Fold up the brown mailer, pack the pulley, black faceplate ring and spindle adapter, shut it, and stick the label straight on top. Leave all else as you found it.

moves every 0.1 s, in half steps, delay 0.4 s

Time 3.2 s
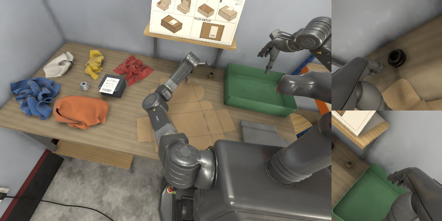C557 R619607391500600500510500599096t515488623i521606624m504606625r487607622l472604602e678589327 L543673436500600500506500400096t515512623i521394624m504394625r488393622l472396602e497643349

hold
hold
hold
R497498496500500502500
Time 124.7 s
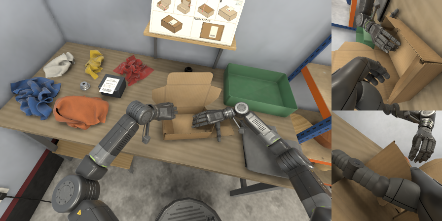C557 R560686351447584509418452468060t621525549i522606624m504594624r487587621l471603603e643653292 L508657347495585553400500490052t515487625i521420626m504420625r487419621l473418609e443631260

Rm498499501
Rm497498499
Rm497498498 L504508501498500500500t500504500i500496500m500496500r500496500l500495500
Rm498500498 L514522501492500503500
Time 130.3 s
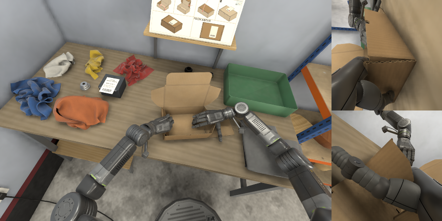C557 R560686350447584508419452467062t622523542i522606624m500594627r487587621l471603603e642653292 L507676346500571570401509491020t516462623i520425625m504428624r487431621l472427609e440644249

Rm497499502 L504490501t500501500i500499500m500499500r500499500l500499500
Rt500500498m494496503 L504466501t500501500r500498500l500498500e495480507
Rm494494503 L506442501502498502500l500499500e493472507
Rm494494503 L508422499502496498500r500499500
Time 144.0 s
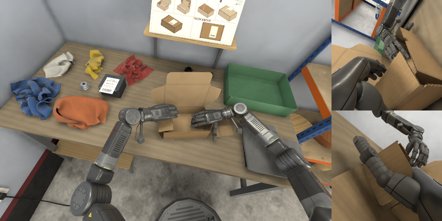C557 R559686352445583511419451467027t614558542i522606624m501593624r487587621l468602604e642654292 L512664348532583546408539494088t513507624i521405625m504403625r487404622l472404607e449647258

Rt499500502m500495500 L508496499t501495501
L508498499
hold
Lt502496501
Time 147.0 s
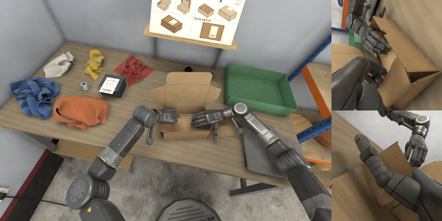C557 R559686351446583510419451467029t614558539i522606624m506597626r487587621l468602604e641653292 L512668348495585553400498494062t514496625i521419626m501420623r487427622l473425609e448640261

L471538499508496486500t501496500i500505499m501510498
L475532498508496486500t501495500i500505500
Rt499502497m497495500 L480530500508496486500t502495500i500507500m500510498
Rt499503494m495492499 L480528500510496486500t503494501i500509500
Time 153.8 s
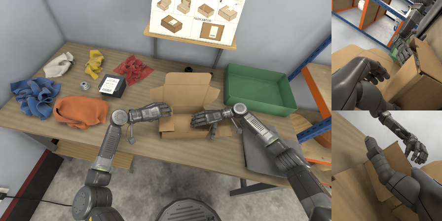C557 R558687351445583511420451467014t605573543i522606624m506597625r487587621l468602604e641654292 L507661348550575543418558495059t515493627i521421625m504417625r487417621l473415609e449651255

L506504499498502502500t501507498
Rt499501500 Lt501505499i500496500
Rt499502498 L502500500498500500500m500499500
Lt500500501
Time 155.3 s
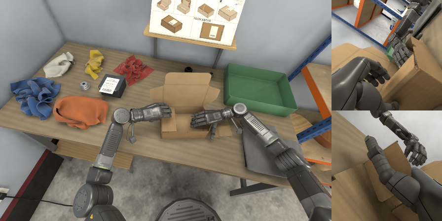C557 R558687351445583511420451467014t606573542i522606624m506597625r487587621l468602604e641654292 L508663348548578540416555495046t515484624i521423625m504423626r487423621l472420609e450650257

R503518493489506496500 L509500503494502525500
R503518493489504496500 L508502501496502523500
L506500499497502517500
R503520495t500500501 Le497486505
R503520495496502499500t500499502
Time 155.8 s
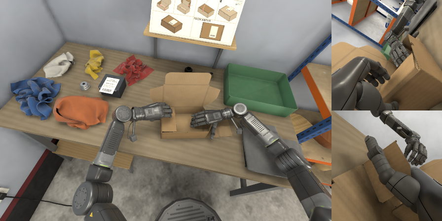C557 R558687351446583510419451469014t606573542i522606624m506597625r487587621l468602604e642654292 L508663348544581539413549495046t515484624i521423625m504423626r487423621l472420609e450648258

Rt500499503 L500498500
hold
hold
Rt500501499 L504502501498500511500
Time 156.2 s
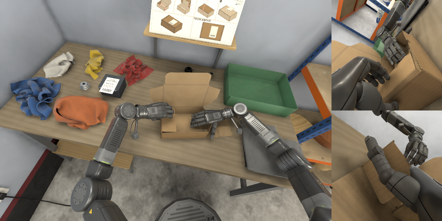C557 R559686351447584509417451471014t605573543i522606624m505597625r487587621l468602604e642654292 L509664348534587536408539495046t515484624i521423625m504423626r487423621l472420609e450644260

L506504501496502523500
L508506501495502529500
L508506501495500529500
L510508500495500531500
L508508501497500531500
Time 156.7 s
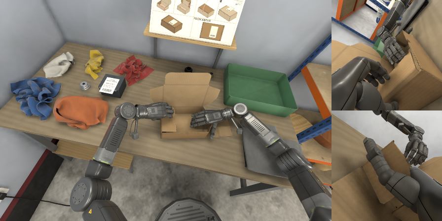C557 R559686351447585509417451472015t606572545i522606624m505597625r487587621l468602604e643653292 L509664348534587536408538495046t515484624i521423625m504423626r487423621l472420609e449643261

L508510501497500531500
L506510501495500529500
L506510501495500529500
L506510499496500525500i501500501
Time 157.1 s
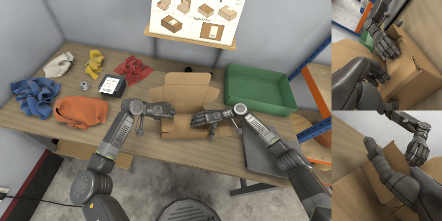C557 R559686351448585509417452472015t606572544i522606624m505597625r487587621l468602604e643653292 L509666349514594532402517494046t515484624i521423625m504423626r487423621l472420609e451638265

L504506499499500516500
L502502500
hold
hold
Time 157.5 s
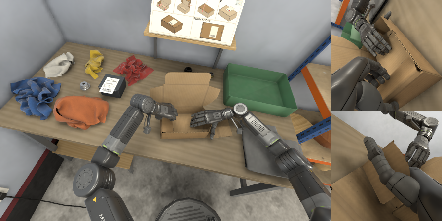C557 R559686351448585509417452472015t606572544i522606624m505597625r487587621l468602604e643653292 L510668349497595530400499494046t515484624i521423625m504423626r487423621l472420609e453634269

Li500501499
L500500498i500502499m500503499r500503500l500503500
L498506498498500500500m500506499r500505500l500505500
L495512497496500499500i499500500m500505500l500505500
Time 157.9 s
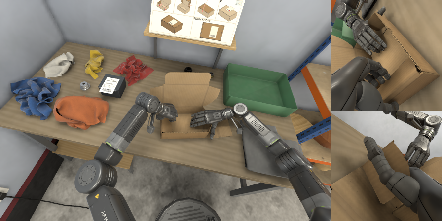C557 R559686351448585509417452472015t606572544i522606624m505597625r487587621l468602604e643653292 L510669349488595529401489494047t515484624i522422626m504423626r487423621l472420609e455632271

L493516497m500504500r500505500l500505500
L494516499t500495500i500502500m501500500
L492514499t500492500i500504500
L492514499500500498500l500501500
L492514499t500494499i500504500m500503500r500502500l500502500e493502495
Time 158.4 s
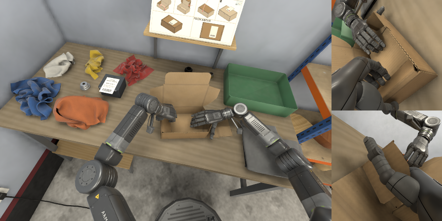C557 R559686351448585509417452472015t606572544i522606624m505597625r487587621l468602604e643653292 L509671348489596527401490495043t515484624i521423625m504428625r487427621l472425609e455633271

L494512499t500495499i500505500m499504500r500503500l500504500
L494510499m499504500r500504500l500504500
L494510499t500497500i500504500m500503500r500503500l500504500
L494510499500500498500t500497500i500504500m500503500r500503500l500503500
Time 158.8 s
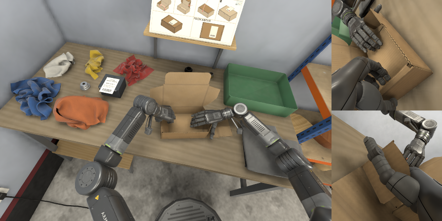C557 R559686351448585509417452472015t606572544i522606624m505597625r487587621l468602604e643653292 L508674348490596527401491495035t515477624i521426625m505427625r487430621l473428609e454634270

L494510499501500496500t500497500i500504499m500503500r500503500l500503500
L494508499501500494500t500496499i500504499m500504500r500503500l500503500
L494506499501500492500t500495499i500504499m500504500r500503500l500503500
L494504499500500488500t500495499i500504500
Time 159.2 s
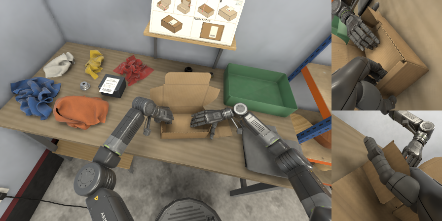C557 R559686351448585509417452472015t606572544i522606624m505597625r487587621l468602604e643654292 L506676348490596527401491495027t515472623i521430625m504432625r487434621l473432609e453635269

L494502499501500486500t500495499i500504499m500503499r500502500l500502500
L494500499501500486500t501494499i500505499m500504499l500502500
L494500499501500486500t501493498i500505499m500504499l500502500
L494498499499500486500t501493498i500505499m500504499r500502499l500502500
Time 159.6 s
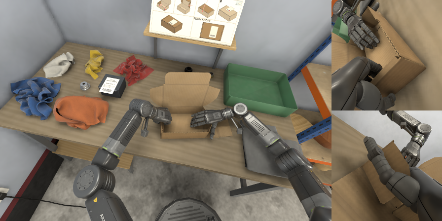C557 R559686351448585509417452472015t606572544i522606624m505597625r487587621l468602604e643654292 L505678348495596527400496495018t515468623i521434625m504436625r487437621l473436609e453637268

L496496499499500486500t501493498i500506499m500505499r500503499l500502500
L496496501500500490500t501492498i500507498m500506498l500501500
Lt501491497l500502500
Lt501490497i500507498m501506498r501503499
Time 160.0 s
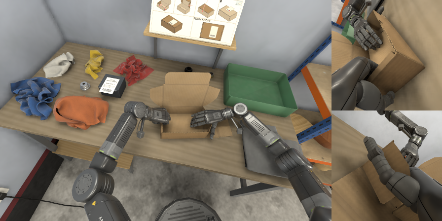C557 R559686351448585509417452472015t606572544i522606624m505597625r487587621l468602604e643654292 L505678348503596528400505495012t516464622i521437624m504437625r487438622l473438609e451639266

Lt501489496i499507498m501506498r501504499l500503499
Lt501488496i499508498m501506498
Lt502487496i499508498m500507498
Lt502486495i500509497r500504499
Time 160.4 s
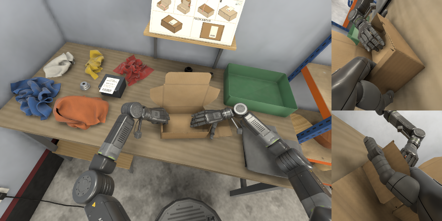C557 R559686351448585509417452472015t606572544i522606624m505597625r487587621l468602604e643654292 L504678348510595528401512495008t515462622i521439624m504439625r487438621l472438609e451641265

Lt502484494i500510497m500508497l501502500
Lt502483493i500511496
Lt502482492m500509496r500505498
Lt502481492i499511496l500503499
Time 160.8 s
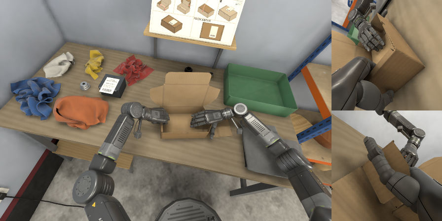C557 R559686351448585509417452472015t606572544i522606624m505597625r487587621l468602604e643654292 L504678348510595528401512495006t515461622i521440625m504440625r488439621l472438609e451641265

L502498498508498501500t503480491i499512495
L501498496522496500500t503479491i499513495m501510496
L501498494533494500500t503478490
L503498493535494500500
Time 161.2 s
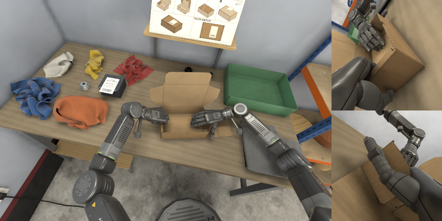C557 R559686351447585509417452472015t606572544i522606624m505598625r487587621l468602604e643654292 L504678348510595528401512495005t515461622i521441624m504441625r487440621l473438609e451641265

L501498496535494502500
L501500496535496500500
L500500498531496501500e481512465
L500504498525496502500
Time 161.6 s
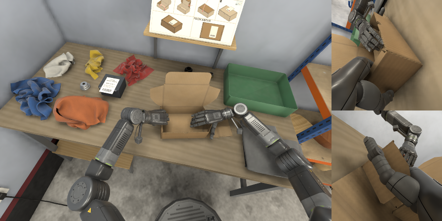C557 R559686351447585509417451472015t606572544i522606624m505598625r487587621l468602604e643654292 L504678348508590542401512495004t515461622i521442624m504441626r487440621l472438609e448643260

L500506498521498502500i499510496
L500510498518498501500
L498514498516498501500
L497520496516500501500t500476489
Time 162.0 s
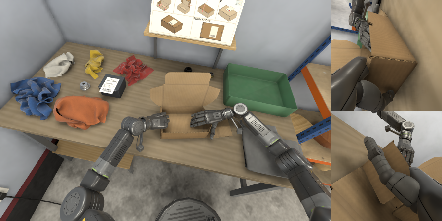C557 R559686351448585509417452472015t606572544i522606624m505597625r487587621l468602604e643654292 L505678348506580559401511495004t516461622i521443624m504442626r487440621l472438609e444646253

L497524496518500501500
L497526496521500502500t500475489i499512496r501503499l500502500
L497528496521502502500
L497528496518502501500
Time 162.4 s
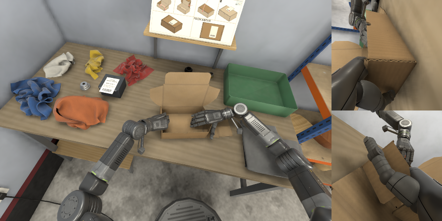C557 R559686351448585509417452472015t606572544i522606624m505597625r487587621l468602604e643653292 L505677348504576565401511493004t518462623i521443624m504442625r487440621l473439609e443647250

L497530496
hold
hold
L497530496514504501500t500477490i499510496m500507497
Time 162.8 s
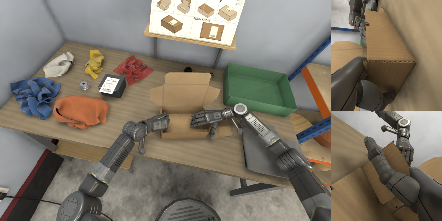C557 R559686351448585509417452472015t606572544i522606624m505597625r487587621l468602604e642653292 L505677348503574567401510493004t519462623i521444624m504442625r488440621l473439609e442647249

L495530497513504502500t499482493i499507497m500506497r500502499
Lt498486494i500505497m500505497
L496532499t498488496i500504498m500505498r500501500
Lt498490496i500503498m500504498
Lt498491497i499503499
L495534497t498492497i500502499
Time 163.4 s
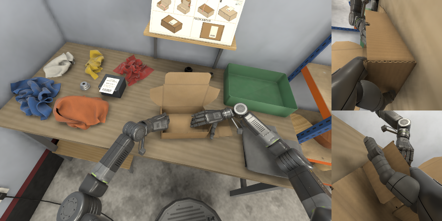C557 R559686351448585509417452472015t606572544i522606624m505597625r487587621l468602604e642653292 L505677348503574567401510493005t519463623i521444624m504442626r488440621l473439609e442647249

hold
Lt498493498i500502500m500503499
hold
hold
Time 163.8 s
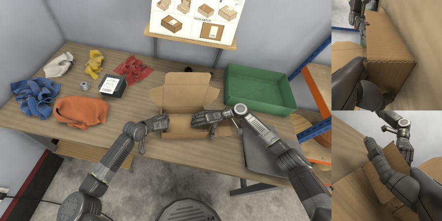C557 R559686351448585509417452472015t606572544i522606624m505597625r487587621l468602604e642653292 L505677348503574567401510493006t519463623i521443624m504442625r488440622l473439609e442647249

Lm500504498
Li500503499
L497536496
L497538496511504506500
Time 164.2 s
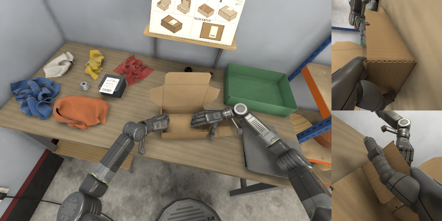C557 R559686351448585509417452472015t606572544i522606624m505597625r487587621l468602604e642653292 L505677348503574567401510493006t518464624i521443624m504442626r488440622l473439609e442647249

hold
L497540496512504508500
L497540496511502506500
L497542496512502508500
L498544498510502508500
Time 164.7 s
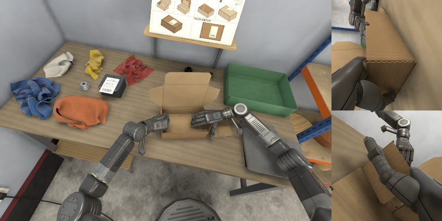C557 R559686351448585509417452472015t606572544i522606624m505597625r487587621l468602604e642653292 L505677348503574568401510493006t518464624i521443624m503442625r488440622l473439609e442647249

hold
hold
L498544498511502504500
L498546498509502506500
